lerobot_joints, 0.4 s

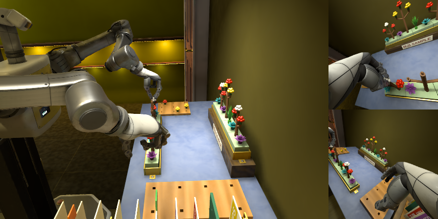R joints 120 101 -118 114 127 -39 1, 568 -387 230, -6 33 -94, 91 40 8, 69, tips 12 9 134, 26 93 136, 7 93 135, -11 43 71. L joints 100 56 -90 134 67 -93 126, 571 126 176, 0 0 -100, -89 -46 0, 4, tips 17 -39 135, 26 -58 135, 7 -62 135, -11 -44 67. Torso joints 630. Base. Camera 640 -918 586, -2 91 -42, 100 0 -5
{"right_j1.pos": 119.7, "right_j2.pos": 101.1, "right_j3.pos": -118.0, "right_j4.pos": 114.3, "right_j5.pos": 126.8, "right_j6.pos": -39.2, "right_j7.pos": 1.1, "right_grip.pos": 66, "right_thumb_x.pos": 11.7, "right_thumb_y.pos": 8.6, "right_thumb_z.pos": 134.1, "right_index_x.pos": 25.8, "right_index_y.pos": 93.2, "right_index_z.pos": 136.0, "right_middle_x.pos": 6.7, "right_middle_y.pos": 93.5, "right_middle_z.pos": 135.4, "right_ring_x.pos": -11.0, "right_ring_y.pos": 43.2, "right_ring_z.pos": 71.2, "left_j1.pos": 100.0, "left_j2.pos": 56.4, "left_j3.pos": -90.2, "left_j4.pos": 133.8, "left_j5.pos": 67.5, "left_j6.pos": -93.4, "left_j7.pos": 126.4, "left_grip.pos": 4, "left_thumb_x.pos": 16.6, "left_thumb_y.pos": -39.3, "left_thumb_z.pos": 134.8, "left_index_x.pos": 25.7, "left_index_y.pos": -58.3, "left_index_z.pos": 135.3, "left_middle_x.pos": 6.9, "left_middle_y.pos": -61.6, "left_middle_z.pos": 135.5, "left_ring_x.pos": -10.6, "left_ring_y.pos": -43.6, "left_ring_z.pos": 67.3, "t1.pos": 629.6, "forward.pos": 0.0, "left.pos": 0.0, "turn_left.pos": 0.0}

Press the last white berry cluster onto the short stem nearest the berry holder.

{"right_j1.pos": 119.6, "right_j2.pos": 100.6, "right_j3.pos": -118.0, "right_j4.pos": 113.9, "right_j5.pos": 127.1, "right_j6.pos": -39.1, "right_j7.pos": 1.0, "right_grip.pos": 66, "right_thumb_x.pos": 11.3, "right_thumb_y.pos": 8.5, "right_thumb_z.pos": 134.1, "right_index_x.pos": 25.8, "right_index_y.pos": 93.3, "right_index_z.pos": 136.0, "right_middle_x.pos": 6.7, "right_middle_y.pos": 93.4, "right_middle_z.pos": 135.4, "right_ring_x.pos": -11.1, "right_ring_y.pos": 44.0, "right_ring_z.pos": 70.7, "left_j1.pos": 98.0, "left_j2.pos": 55.8, "left_j3.pos": -91.4, "left_j4.pos": 133.5, "left_j5.pos": 64.9, "left_j6.pos": -92.5, "left_j7.pos": 126.5, "left_grip.pos": 0, "left_thumb_x.pos": 17.5, "left_thumb_y.pos": -46.1, "left_thumb_z.pos": 132.5, "left_index_x.pos": 25.0, "left_index_y.pos": -56.0, "left_index_z.pos": 134.6, "left_middle_x.pos": 6.9, "left_middle_y.pos": -58.0, "left_middle_z.pos": 134.5, "left_ring_x.pos": -10.6, "left_ring_y.pos": -44.8, "left_ring_z.pos": 65.5, "t1.pos": 628.9, "forward.pos": 0.0, "left.pos": 0.0, "turn_left.pos": 0.0}
